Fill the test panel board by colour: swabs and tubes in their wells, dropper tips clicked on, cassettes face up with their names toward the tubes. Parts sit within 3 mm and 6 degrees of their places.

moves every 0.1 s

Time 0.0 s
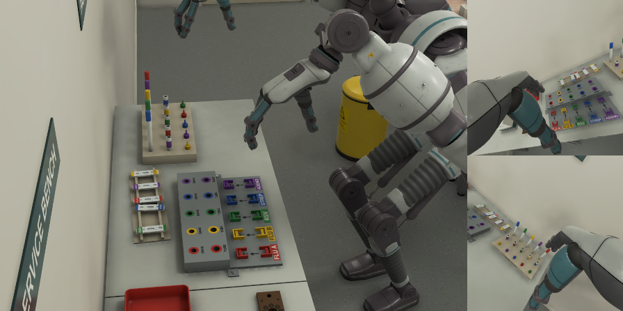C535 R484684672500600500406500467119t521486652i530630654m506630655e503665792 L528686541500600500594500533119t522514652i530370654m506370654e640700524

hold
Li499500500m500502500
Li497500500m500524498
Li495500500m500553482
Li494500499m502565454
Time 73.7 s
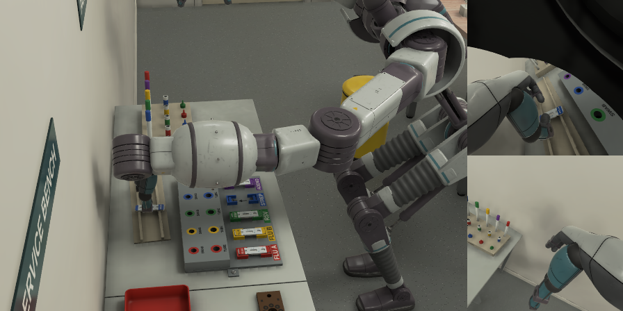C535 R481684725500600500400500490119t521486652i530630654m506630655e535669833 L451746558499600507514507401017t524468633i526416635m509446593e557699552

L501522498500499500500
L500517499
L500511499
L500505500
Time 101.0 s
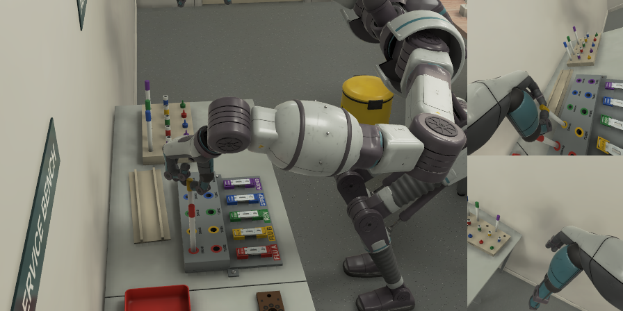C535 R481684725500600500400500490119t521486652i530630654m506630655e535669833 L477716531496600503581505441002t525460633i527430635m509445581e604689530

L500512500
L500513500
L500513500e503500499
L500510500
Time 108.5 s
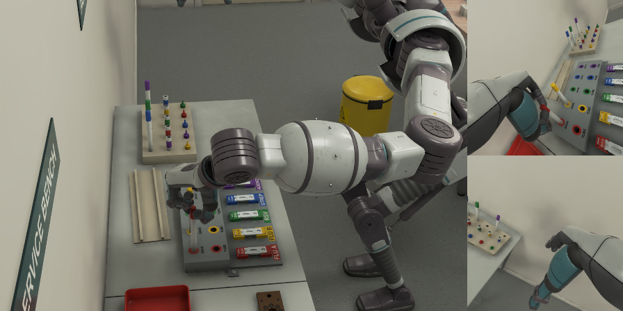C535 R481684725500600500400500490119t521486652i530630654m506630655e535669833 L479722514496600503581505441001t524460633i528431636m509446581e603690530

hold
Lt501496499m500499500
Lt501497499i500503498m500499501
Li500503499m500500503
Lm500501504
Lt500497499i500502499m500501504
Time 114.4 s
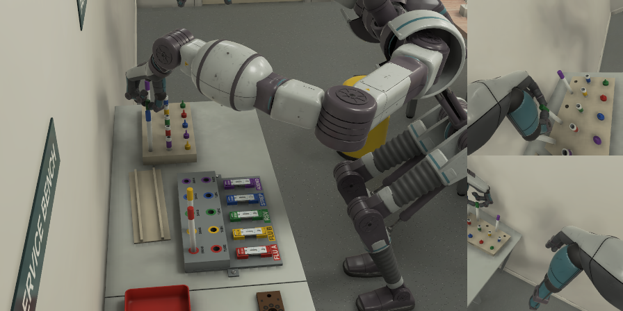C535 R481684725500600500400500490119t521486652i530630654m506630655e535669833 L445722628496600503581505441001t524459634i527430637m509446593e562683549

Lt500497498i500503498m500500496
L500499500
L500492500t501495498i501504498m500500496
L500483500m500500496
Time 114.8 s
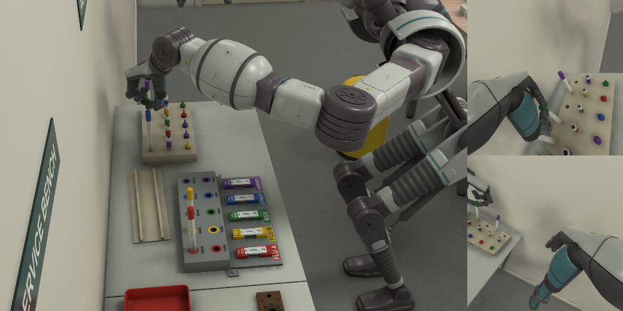C535 R481684725500600500400500490119t521486652i530630654m506630655e535669833 L445720628496600503581505441001t524459633i527430636m509446588e562682549

L501470500e499487502
L503460499m500500496e501484502
L513454496e508482498
L524459491t501496499m500500496e517485492
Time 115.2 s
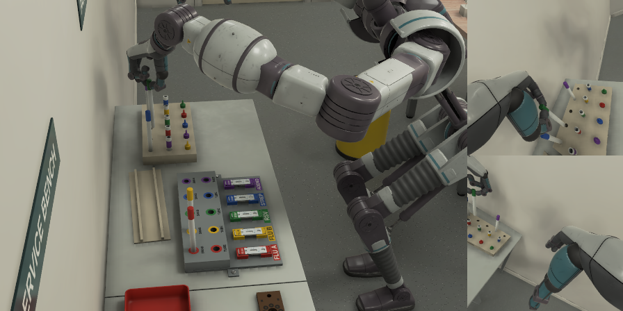C535 R481684725500600500400500490119t521486652i530630654m506630655e535669833 L448705627495600503581505441001t524459633i527430636m509446584e563676549

L532474477
L534489464
L528501452
L520501447e534510482
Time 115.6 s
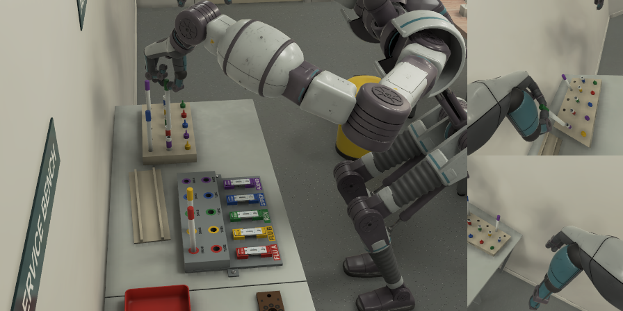C535 R481683725500600500400500490119t521486652i530630654m506630655e535669833 L460700611495600503581506441001t524459633i527430636m509446581e576677541

L515502444e531508485
L513501444e527506488
L512500444e524506490
L512501444e523507491
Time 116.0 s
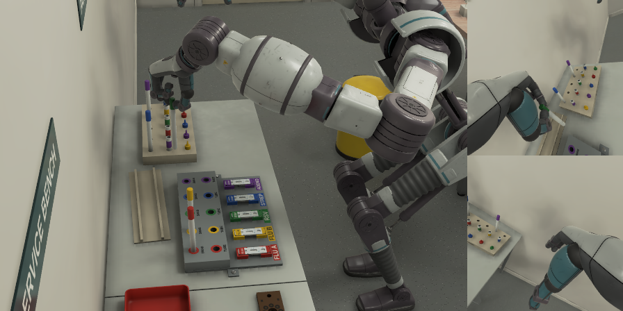C535 R481684725500600500400500490119t521486652i530630654m506630655e535669833 L465700588495600503581506441001t524459633i527430636m509446581e588680536

L512502444e522507492
L512504445e521506493
L513508446e519506494
L514513447e519507494
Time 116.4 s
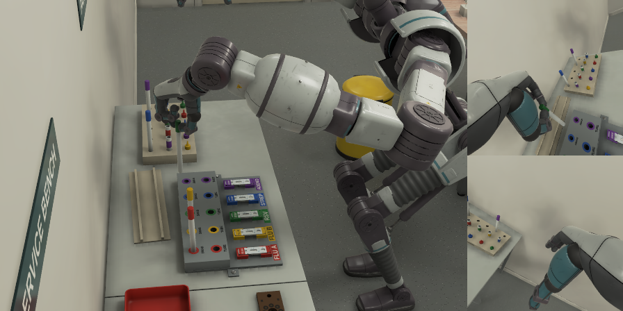C535 R481684725500600500400500490119t521486652i530630654m506630655e535669833 L470702565495600503581506441001t524459633i527430636m509446581e596683532

L516520450e520509494
L515523455
L512523466
L508517478
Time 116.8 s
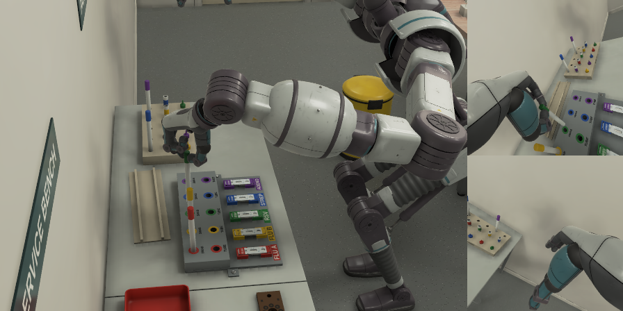C535 R481684725500600500400500490119t521486652i530630654m506630655e535669833 L475711548495600503581506441001t524459633i527430636m509446581e604687530

L504509489
hold
hold
L500500501
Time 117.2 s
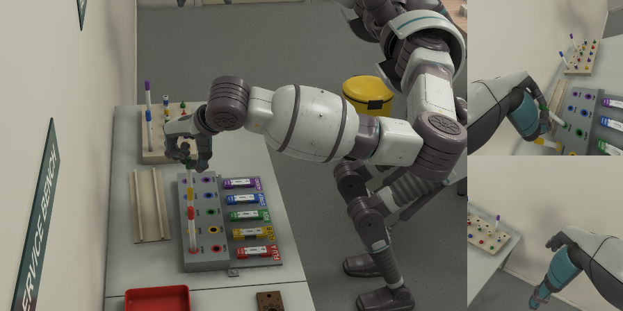C535 R481684725500600500400500490119t521486652i530630654m506630655e535669833 L476713547496600503581505441001t524459633i527430636m509446581e605688530

L500501500
L499505499
L498509499501500500500
L498511499
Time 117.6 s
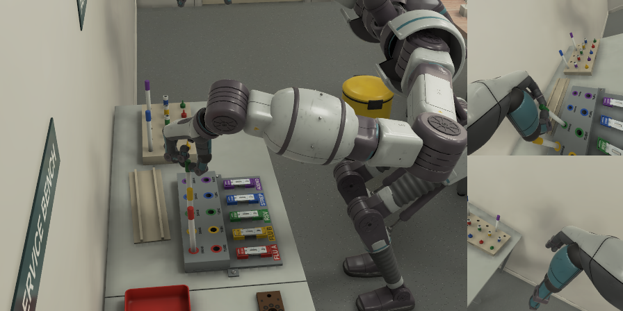C535 R481684725500600500400500490119t521486652i530630654m506630655e535669833 L475715547496600503581506441001t524459633i527430636m509446581e605688530

L499511500
L500512500
L501513500
L501513500
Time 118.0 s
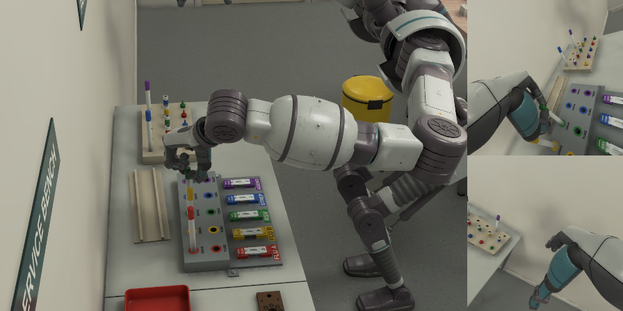C535 R481684725500600500400500490119t521486652i530630654m506630655e535669833 L475720547496600503581506441001t524459633i527430636m509446581e606689529

L500511500
hold
hold
hold
Lt501497499m500499500
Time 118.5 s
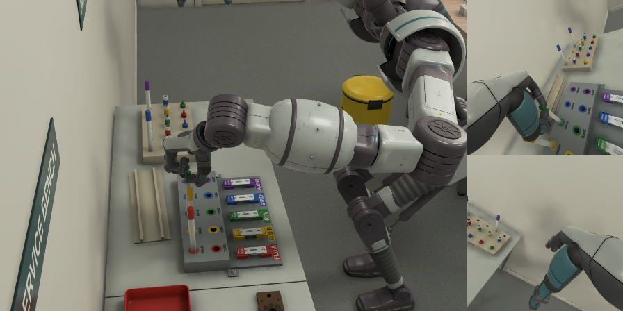C535 R481684725500600500400500490119t521486652i530630654m506630655e535669833 L475722547496600504581506441001t524459633i527430635m509446581e606690529

Li500503499
Lt501498499m500500502
Li500502499m500500503
Lm500500504
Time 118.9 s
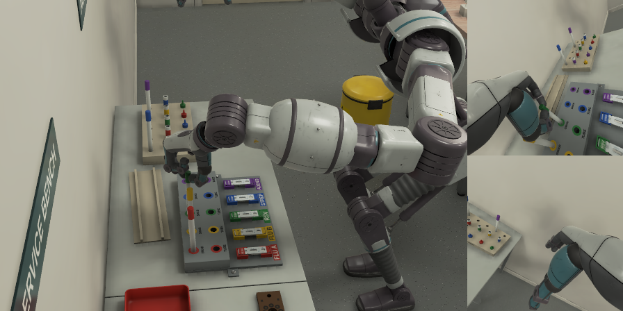C535 R481684725500600500400500490119t521486652i530630654m506630655e535669833 L475722547496600504581506441001t525459633i527430636m509445584e606690529

Lt500498499m500500504
Lt500499500m500500502
Li500501500m500500499
Lt500501500i500499500m500500497
Lm500500498
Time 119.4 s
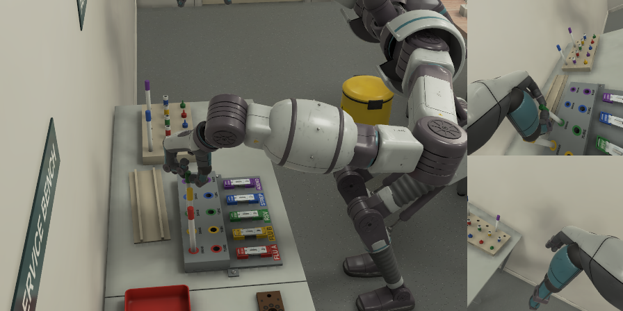C535 R481684725500600500400500490119t521486652i530630654m506630655e535669833 L475722547496600504581506441003t525460634i527429636m509445585e606690529

Lt500501500i500499500
Lt500501500i500499500
Lt500503500i499497500
Lt500506500i499492500m500500503
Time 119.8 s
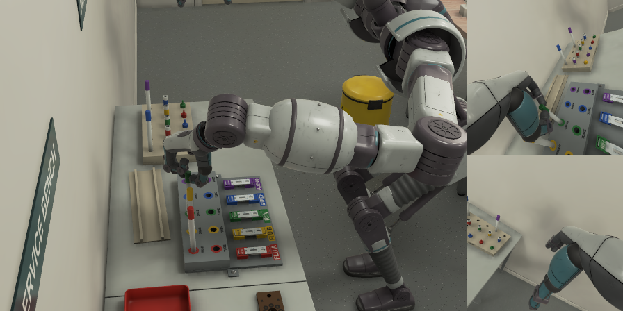C535 R481684725500600500400500490119t521486652i530630654m506630655e535669833 L475722547496600504581506441005t524462634i527427636m509445584e606690529

Lt500509501i499489499m500500505
Lt500505500m500500506
Lt500501500m500500505
hold
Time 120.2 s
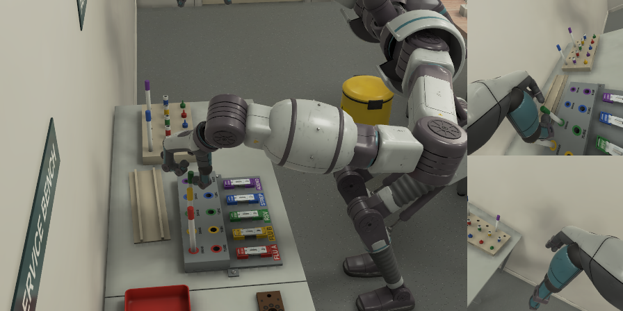C535 R481684725500600500400500490119t521486652i530630654m506630655e535669833 L475722547496600504581506441017t524469634i526417635m509446591e606690529

L500498500t500499499m500500502
L500488500
L499477502
Re500500500 L494469514e490489503
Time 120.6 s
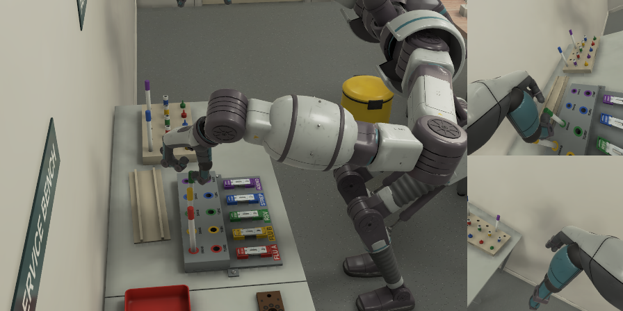C535 R481684725500600500400500490119t521486652i530630654m506630655e535669833 L475718547496600504581506441016t524468633i526416635m509446592e606689529

L487469529e482487505
L480478543e478489506
L477490549e476494506
L476498552e475495507
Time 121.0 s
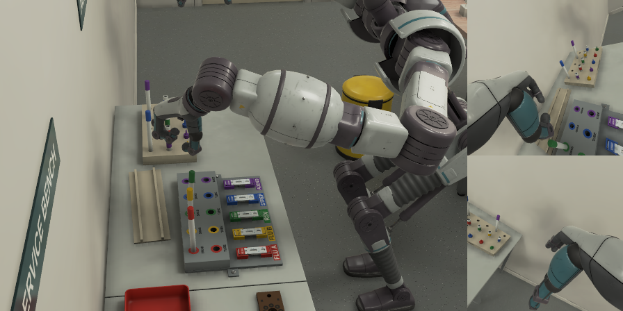C535 R481684725500600500400500490119t521486652i530630654m506630655e535669833 L469708562496600503581505441016t524468633i526416635m509446592e597685532

L476500552e474493509
L477500553
L476500553
L476501553
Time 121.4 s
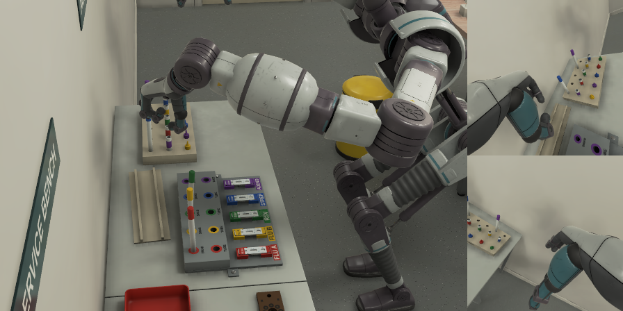C535 R481684725500600500400500490119t521486652i530630654m506630655e535670833 L459708584496600503581505441016t524468633i526416635m509446592e586683536

L476503553e469493514
L477505552e468493515
L477506550e469494516
L481508542e474497514
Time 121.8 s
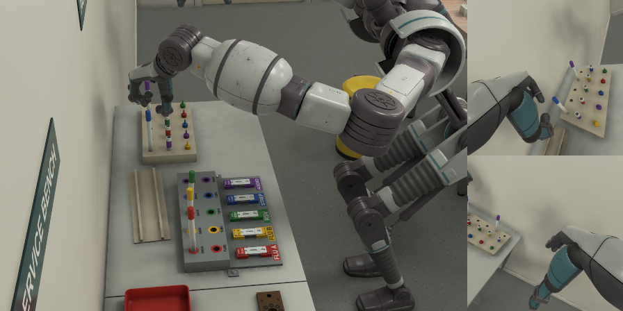C535 R481684725500600500400500490119t521486652i530630654m506630655e535669833 L450710606496600503581505441016t524468633i526416635m509446592e573680542

L486507531
L493504516
L498501505500500501500
hold
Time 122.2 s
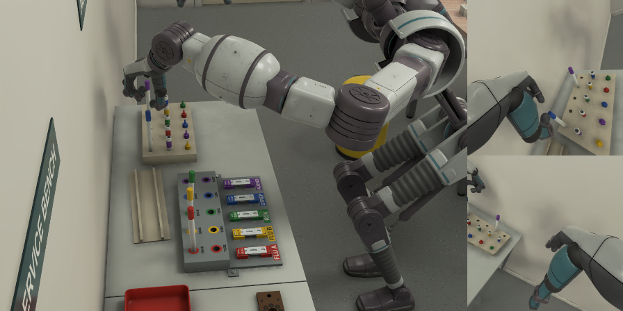C535 R481684725500600500400500490119t521486652i530630654m506630655e535669833 L446712614496600503581505441016t524468633i526416635m509446592e568680546

hold
L500506500t500499500i500501500
L500513500t500495500i500504500
L500519499
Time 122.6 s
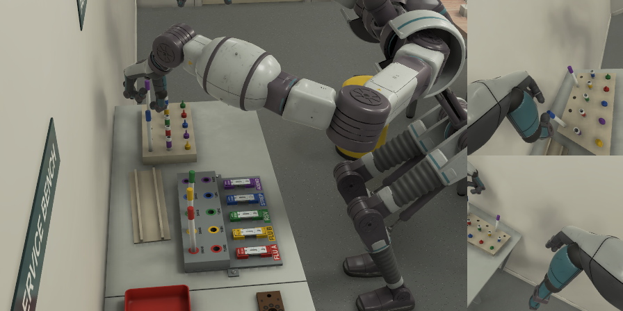C535 R481684725500600500400500490119t521486652i530630654m506630655e535669833 L446714614495600503581506441014t524466633i526418635m509446592e568681545

L500521499i501504500
L500518499i501504500
L500514500t500499500i501504500
L500507500t500498500i500504500
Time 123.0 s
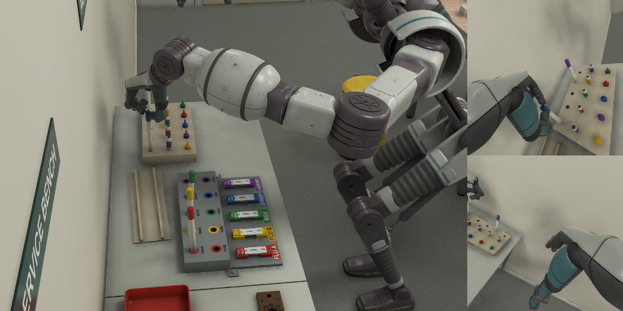C535 R481684725500600500400500490119t521486652i530630654m506630655e535669833 L446722614496600503581506441008t524462633i527423635m509446592e568684545

Lt500497500i500504500
Lt500497500i500504500
Lt500496500i501504500
Lt500496500i501504500
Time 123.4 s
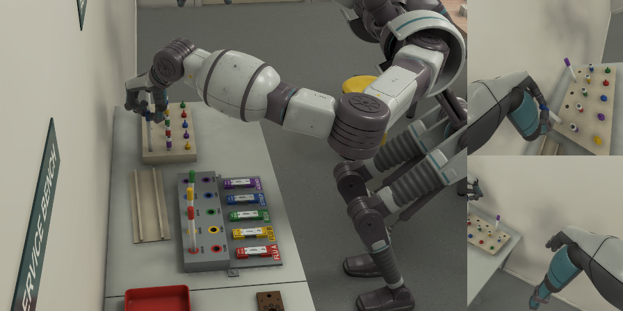C535 R481684725500600500400500490119t521486652i530630654m506630655e535669833 L446722614495600503581506441002t524459633i527428635m509446592e568684544

Lt500500499i500501500
L500499500t500499498i500502498m500500498
L500492500t500498498m500501496e499494501
L501483499t500496499i500503499e500490501
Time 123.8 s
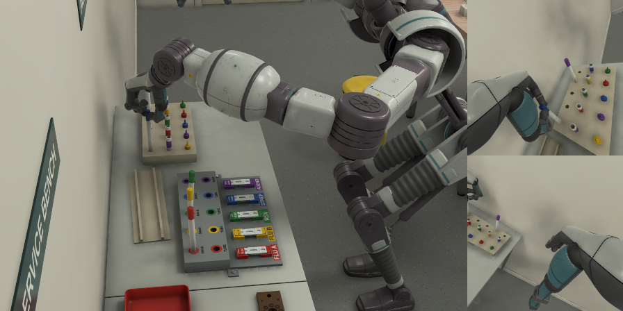C535 R481684725500600500400500490119t521486652i530630654m506630655e535669833 L446721614496600503581506441001t524459632i527429634m509446590e568684545

L505473492m500500496e503488499
L511469482m500500496
L519475466t501497499m500500496
L525487454m500500496
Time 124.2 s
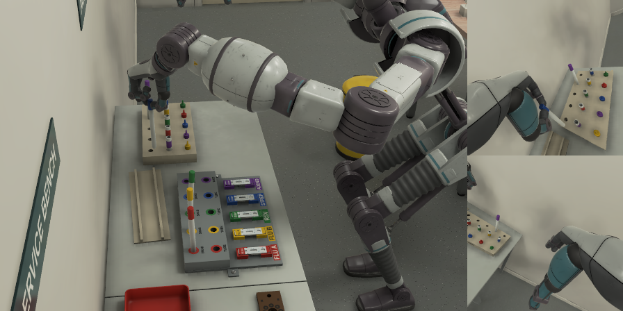C535 R481684725500600500400500490119t521486652i530630654m506630655e535669833 L450710607495600503581506441001t524458633i527429635m509446585e573680542

L528496448500500499500e536505483
L529499448m500499497e536505484
L529500449e535505486
L529502449e535507487
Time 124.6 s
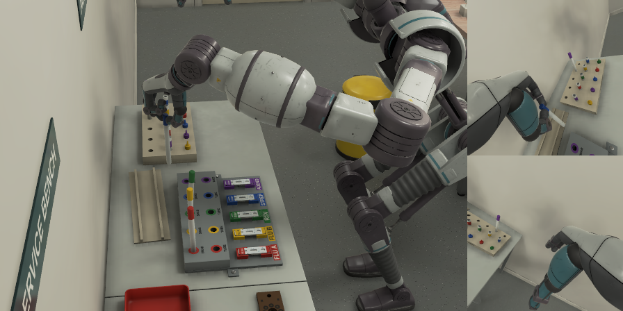C535 R481684725500600500400500490119t521486652i530630654m506630655e535669833 L462709585495600503581506441001t524458633i527429635m509445581e588683535

L528504450e534507489
L527507452e532508490
L521508461e524507493
L515507473e517504497
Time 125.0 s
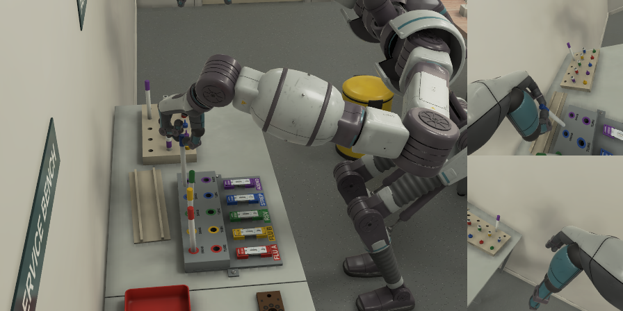C535 R481683725500600500400500490119t521486652i530630654m506630655e535669833 L472711566495600503581506441001t524458633i527429635m509445581e601686531

L507505487
hold
hold
hold
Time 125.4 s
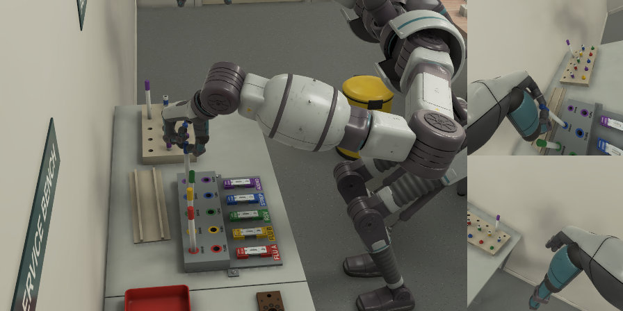C535 R481684725500600500400500490119t521486652i530630654m506630655e535669833 L474713563496600503581505441001t524458633i527429635m509445581e603687530

L500504499501500500500
L499509498502500501500
L499512498502500501500
L500511499
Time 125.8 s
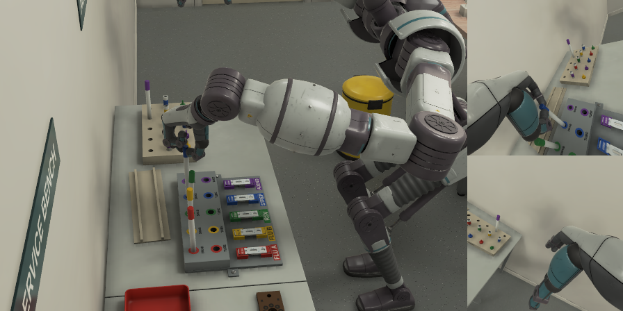C535 R481684725500600500400500490119t521486652i530630654m506630655e535669833 L474716562495600505581507441001t524458633i527429635m509445581e604688530

L500511500
L500513501
L500513501
L500510500
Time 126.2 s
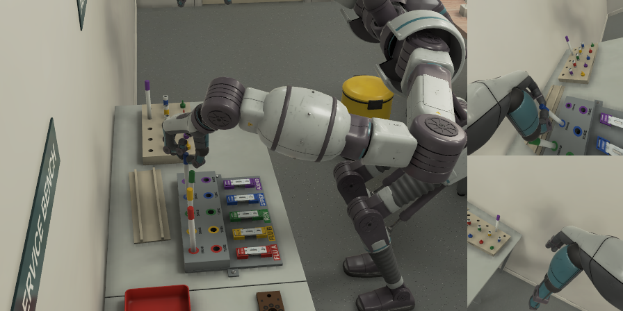C535 R481684725500600500400500490119t521486652i530630654m506630655e535669833 L474721562495600505581507441001t524458633i527429635m509445581e605689530

L500506500
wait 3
Lt501498500
Lm500500501
Lt500499500i500502499m500500502
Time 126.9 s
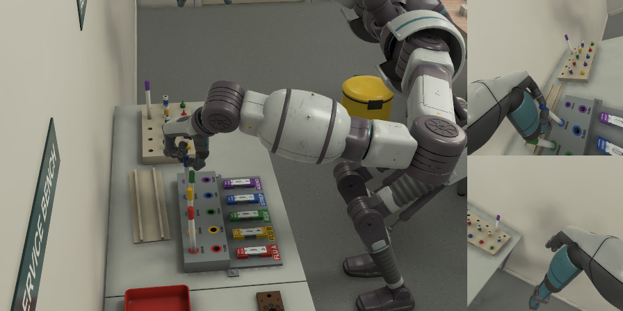C535 R481684725500600500400500490119t521486652i530630654m506630655e535669833 L474722562495600505581507441001t524459633i527429635m509445582e605690530

Lm500500503
Li500501500m500500504
Lm500500504
Lt500499500m500500502
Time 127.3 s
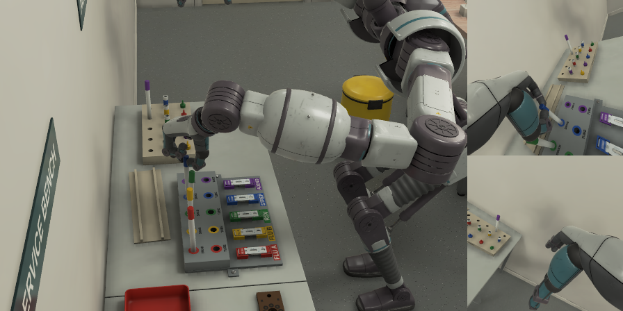C535 R481684725500600500400500490119t521486652i530630654m506630655e535669833 L474722562495600505581507441002t524459633i527428635m509445585e605690530

Lt500499500i500501500m500500499
Lt500501500i500500499m500500497
Li500499500
Lt500501500m500500499
Lt500501500i500499500
Lt500504500i499497500
Lt500507500i499492500m500500503
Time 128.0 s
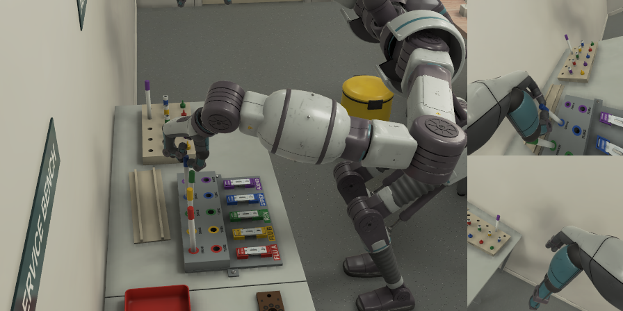C535 R481684725500600500400500490119t521486652i530630654m506630655e535669833 L474722562495600505581507441005t524461633i527426635m509445584e605690530

Lt500508501i499490500m500501506
Lt500504500m500500507
hold
Lm500500503
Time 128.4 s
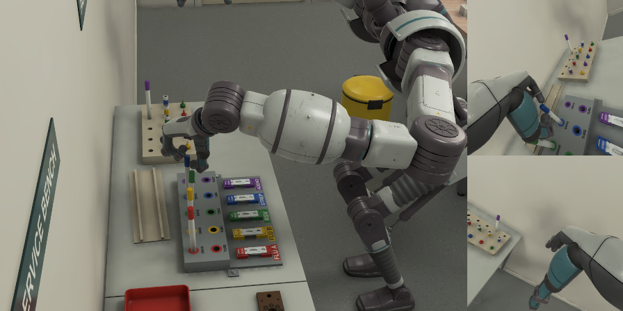C535 R481684725500600500400500490119t521486652i530630654m506630655e535669833 L474722562495600505581507441016t524468633i526417635m509446591e605690530

L500498500
L500491500
L500480499
L501468495
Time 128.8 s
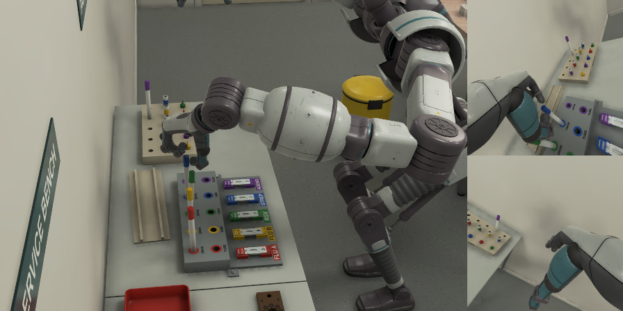C535 R481684725500600500400500490119t521486652i530630654m506630655e535669833 L474718562495600505581507441016t524468633i526417635m509446592e605689530

L503462489
Re500500500 L507473475499500499500e501491500
L510492464498500499500
L509507465
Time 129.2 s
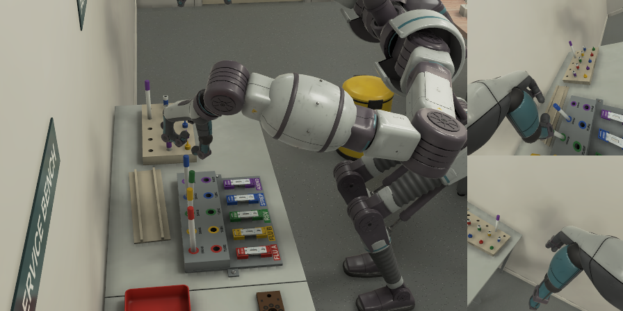C535 R481684725500600500400500490119t521486652i530630654m506630655e535669833 L476708553495600504581506441016t524468633i526416635m509446592e605686530

L506514477
L503510490
L501503497
L500499500499500500500
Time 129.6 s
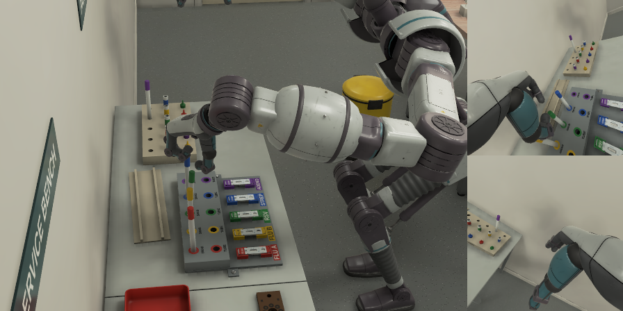C535 R481684725500600500400500490119t521486652i530630654m506630655e535669833 L478712547495600504581506441016t524468633i526416635m509446592e607688529

hold
L500502500
L500509500
L500516500
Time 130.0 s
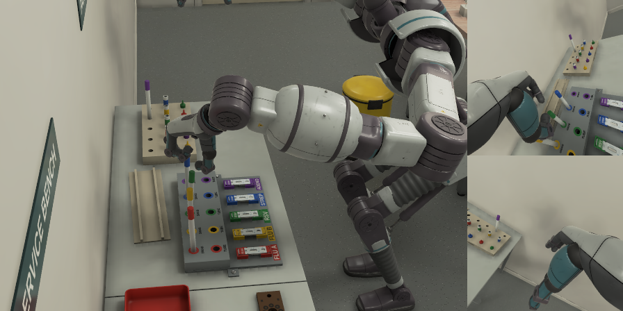C535 R481684725500600500400500490119t521486652i530630654m506630655e535669833 L478713547495600503581505441016t524468633i526416635m509446592e607688529

L500519500
L500519500
L500515500
L500512500
